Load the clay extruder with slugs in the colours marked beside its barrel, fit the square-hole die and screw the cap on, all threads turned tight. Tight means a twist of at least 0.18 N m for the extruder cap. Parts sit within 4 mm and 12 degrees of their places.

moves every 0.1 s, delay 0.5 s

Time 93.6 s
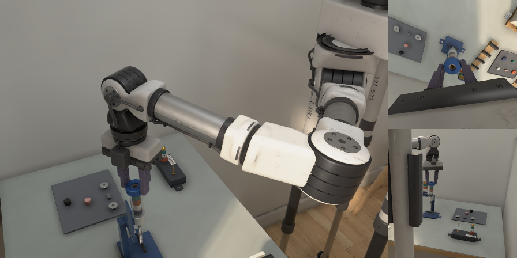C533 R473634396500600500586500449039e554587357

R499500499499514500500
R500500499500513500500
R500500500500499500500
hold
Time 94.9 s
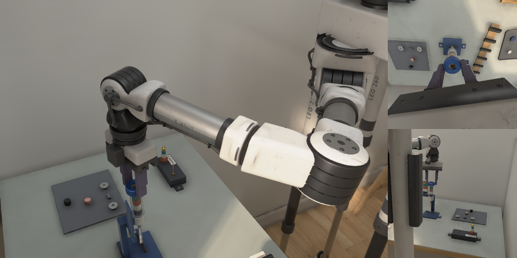C533 R473634395500600500567500426039e554587357

hold
R500500500500504500500
hold
hold
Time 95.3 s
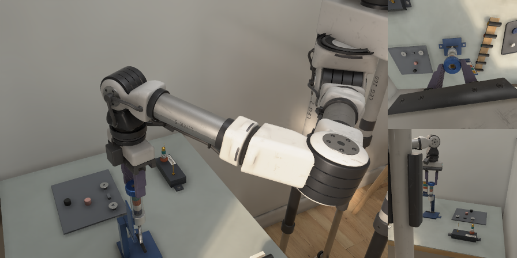C533 R472634395500600500557500418040e554588357

R500500500500501500513
hold
hold
hold
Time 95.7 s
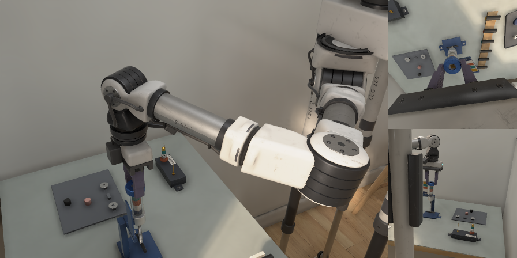C533 R473634395500600500547500412039e554588357

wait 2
R500499500
R500491500500499501500
R499483500499498503500
R499476500498495507500
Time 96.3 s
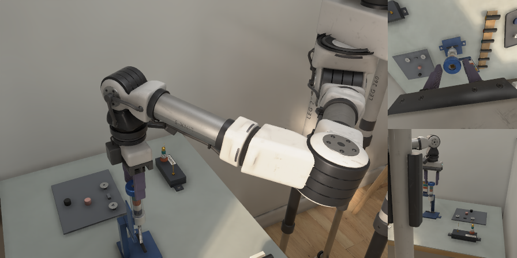C533 R473634395500600500546500411052e554588357

R499474500498492511500
R500473500498490514500
R502474501498490515500
R505475503498490515500
R507476503498490514500
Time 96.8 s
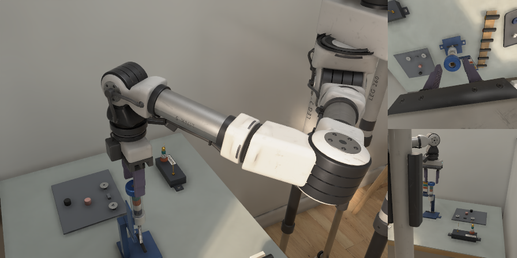C533 R472630395497600499548501412052e555585357

R510478504498490514500
R511479505498491514500
R514480505498491514500
R515481505498490514500e520499497
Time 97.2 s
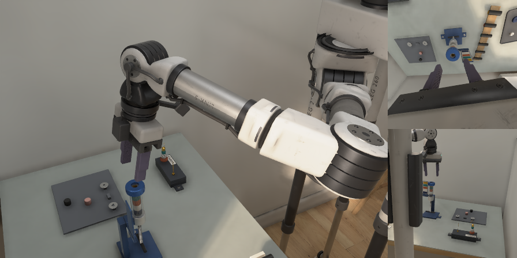C533 R473619396479598495559508419052e563581355

R515483505498490513500e518497498
R513485505498492512500e515497499
R508491503498495508500
hold
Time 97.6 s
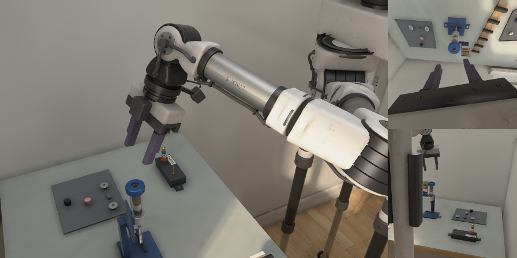C533 R477610397461591488566519427052e572579353

R500500500
hold
hold
hold
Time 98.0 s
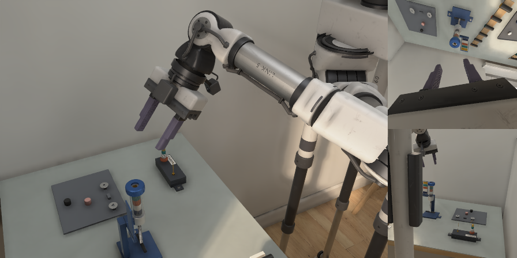C533 R482604399449583480570528435052e577578352

hold
hold
hold
hold
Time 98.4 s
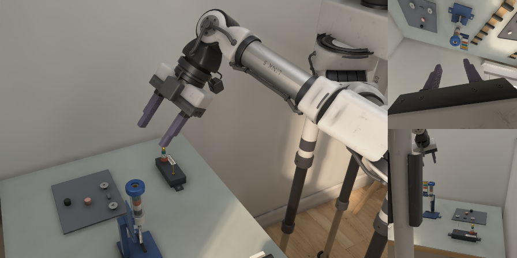C533 R482603399446582479571530436052e578578352

hold
hold
hold
hold
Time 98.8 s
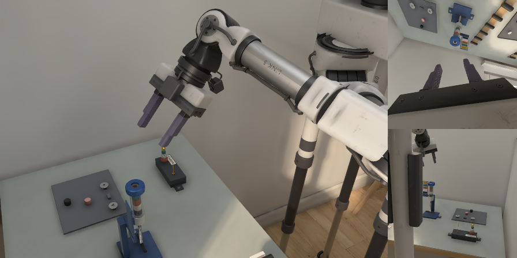C533 R483603399446582479571530436052e578578352

hold
hold
hold
hold
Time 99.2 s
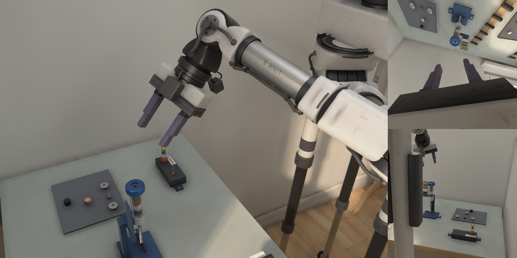C533 R483603399446582479571530436052e578578352

done
